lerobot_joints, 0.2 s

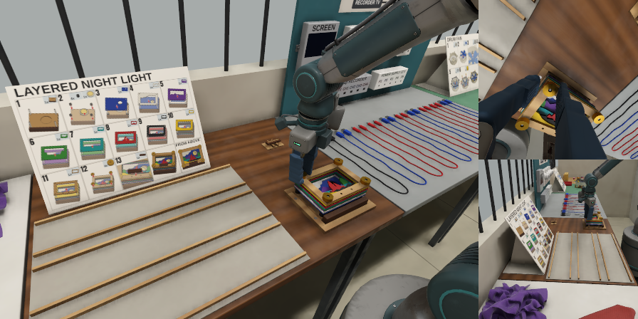R joints -18 7 125 -11 46 168, 422 93 85, 8 -12 -99, 60 -78 14, 33. Torso joints 30. Base. Camera -65 399 503, 78 -21 -59, -22 -97 5
{"j1.pos": -18.3, "j2.pos": 6.7, "j3.pos": 125.5, "j4.pos": -11.1, "j5.pos": 46.2, "j6.pos": 168.3, "grip.pos": 37, "t1.pos": 29.6, "forward.pos": 0.0, "left.pos": 0.0, "turn_left.pos": 0.0}

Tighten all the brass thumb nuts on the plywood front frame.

{"j1.pos": -18.3, "j2.pos": 5.3, "j3.pos": 124.5, "j4.pos": -10.6, "j5.pos": 48.5, "j6.pos": 167.2, "grip.pos": 37, "t1.pos": 29.7, "forward.pos": -0.1, "left.pos": -0.1, "turn_left.pos": 0.0}
